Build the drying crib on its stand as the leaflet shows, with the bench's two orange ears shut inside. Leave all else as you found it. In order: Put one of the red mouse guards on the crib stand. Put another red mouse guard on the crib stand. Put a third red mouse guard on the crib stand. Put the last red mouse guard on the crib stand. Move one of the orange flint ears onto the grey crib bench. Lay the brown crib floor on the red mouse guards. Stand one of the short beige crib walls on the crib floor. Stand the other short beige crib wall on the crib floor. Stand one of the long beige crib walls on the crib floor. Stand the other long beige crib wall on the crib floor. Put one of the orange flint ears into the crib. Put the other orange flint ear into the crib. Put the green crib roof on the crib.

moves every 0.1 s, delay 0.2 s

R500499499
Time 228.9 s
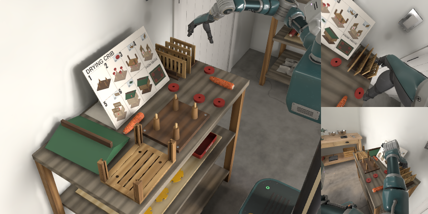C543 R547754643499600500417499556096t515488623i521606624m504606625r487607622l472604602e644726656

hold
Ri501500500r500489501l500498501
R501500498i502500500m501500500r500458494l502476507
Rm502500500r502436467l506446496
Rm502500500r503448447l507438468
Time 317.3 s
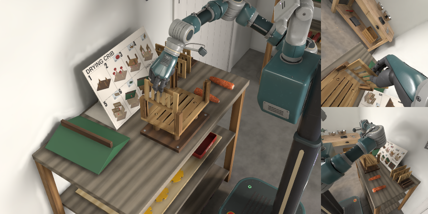C543 R501735529482598511451501413004t516539624i521558624m504557622r490540566l478539560e572695608

R500523500e497509502
R499530501499500499500e497512504
R500534500499500499500
R500535501499500499500
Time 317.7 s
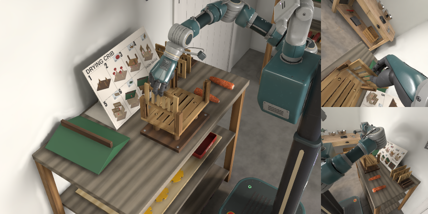C543 R501745530484598511451501413004t516539624i521558624m504557622r490540566l478539560e571698609

R500531500499500499500
R500526500499500499500
R501518500
R501511499
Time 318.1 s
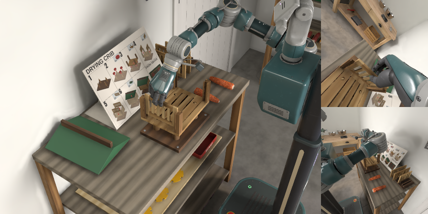C543 R500757530485598509451501413004t516539624i521558624m504557622r490540566l478539560e569705611

R501505499
hold
hold
hold
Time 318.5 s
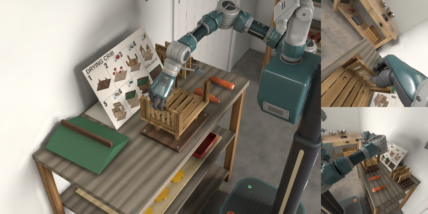C543 R501759530485598509451501413004t516539624i521558624m504557622r490540566l478539560e569707611

R501499500t500505498i500498499m500498499
R501498500t500501500i500499500m500499500
Rt500499500i500501500m500501500
R501497499t500498500i500502500m500502500
R501490499t500498500i500502500m500503500
R501482502t500497500i500503500m500503500
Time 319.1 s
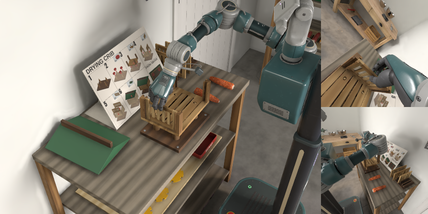C543 R501758530485598509451501413007t516537624i521560624m504559623r490540566l478539560e569706611

R500473514t500489500i501509501m500509501
R499471529500501500500t500489500i502508501m501508502
R498480549i502505501m502506502
R499496562500502500500i502501500
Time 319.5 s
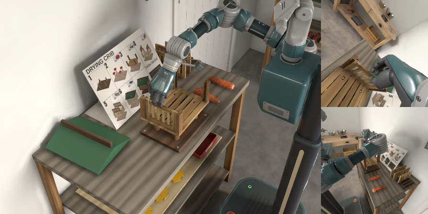C543 R500749535485598509451501413023t515529624i522568625m504566624r490540566l478539560e571704614

R499507569500502501500e524515542
R499510569500502501500e526514539
R501510568501502501500m501500500
R504511568501502500500
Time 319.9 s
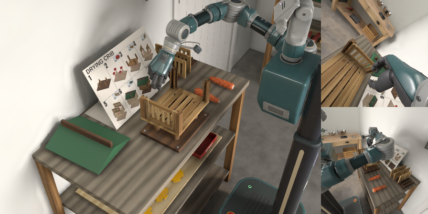C543 R500749558484598509449500414028t515525624i523568625m506568625r490540566l478539560e581708630

R507510568
R509510568501501500500e529517528
R510509567501502501500e532513526
R512509566e532511523
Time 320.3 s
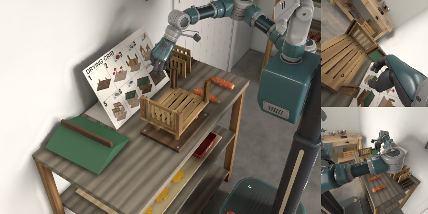C543 R502753586484598510447500415028t515525624i523569625m506568625r490540566l478539560e593716643

R514510566
R515510566500501500500
R516509566
R517509566501501500500e525510512
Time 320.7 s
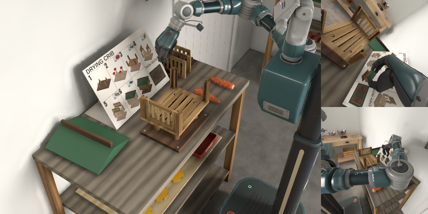C543 R507757613483598511446500416028t515525624i523569625m506568625r490540566l478539560e605721651

R518509565501501500500e523507510
R518509565501502500500e518507507
R518511564e514509505
R517512561e507508503
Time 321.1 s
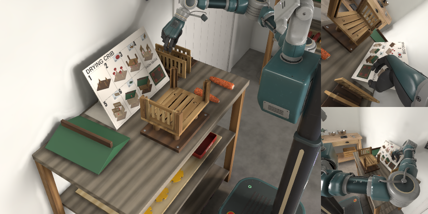C543 R515761640483598511445500417028t515525624i523569625m506568625r490540566l478539560e615725656

R513513550
R510518537501501500500
R506519520
R503516508
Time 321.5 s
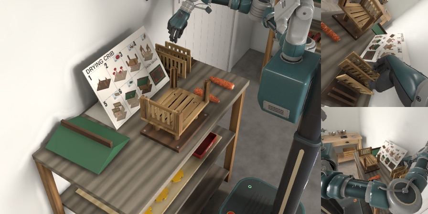C543 R522768665483598511444500417028t515525624i523569625m506568625r490540566l478539560e617728656

R501509499
R500503498
hold
hold
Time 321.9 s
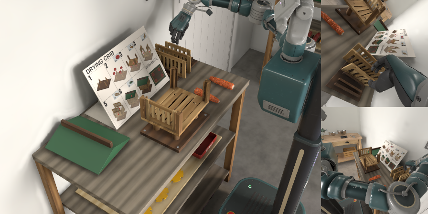C543 R522772667483598512443500418028t515525624i523569625m506568625r490540566l478539560e618730657

hold
hold
R500499497
hold
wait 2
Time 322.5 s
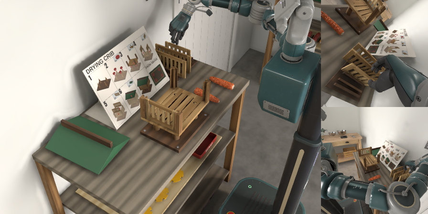C543 R522772667483598512443500418028t515525624i523569625m506568625r490540566l478539560e617730657

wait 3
R500506498t500501500
R500513498t500505499i500498500m500498500r500500499l500500499
R500521497t500502500i500499500m500499500l501500500
R500521498t500502500
R501518498t500505499i500498499m500498499r500500499l500500499
